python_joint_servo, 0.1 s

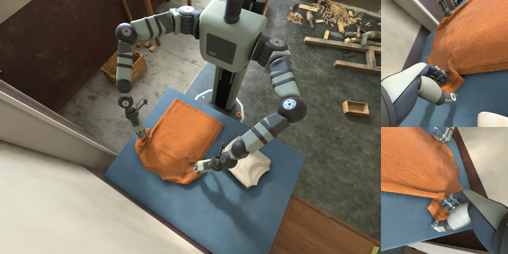R joints 104 37 48 79 20 -19 -88, 595 -190 848, 0 -1 -100, 61 79 -1, 40, tips 13 13 105, 18 65 105, 3 66 105, -11 66 102. L joints 103 37 50 78 21 -19 -88, 597 185 851, 0 1 -100, -61 79 1, 40, tips 12 -13 105, 18 -66 105, 4 -66 105, -10 -66 102. Torso joints 710. Base. Camera 737 241 1748, -30 -23 -93, -52 85 -5
right.servo_j([1.811, 0.644, 0.837, 1.371, 0.351, -0.337, -1.530])
right.gripper.move(0.040)
right.move_thumb(0.013, 0.013, 0.105)
right.move_index(0.018, 0.065, 0.105)
right.move_middle(0.003, 0.066, 0.105)
right.move_ring(-0.011, 0.066, 0.102)
left.servo_j([1.804, 0.639, 0.864, 1.364, 0.374, -0.335, -1.528])
left.gripper.move(0.040)
left.move_thumb(0.012, -0.013, 0.105)
left.move_index(0.018, -0.066, 0.105)
left.move_middle(0.004, -0.066, 0.105)
left.move_ring(-0.010, -0.066, 0.102)
torso.move(0.710)
base.move(0.000, 0.000, 0.000)

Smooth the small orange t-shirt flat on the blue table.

right.servo_j([1.794, 0.641, 0.833, 1.360, 0.337, -0.334, -1.534])
right.move_middle(0.003, 0.065, 0.105)
right.move_ring(-0.011, 0.067, 0.102)
left.servo_j([1.785, 0.633, 0.861, 1.351, 0.359, -0.331, -1.532])
left.move_thumb(0.012, -0.014, 0.105)
left.move_middle(0.003, -0.066, 0.105)
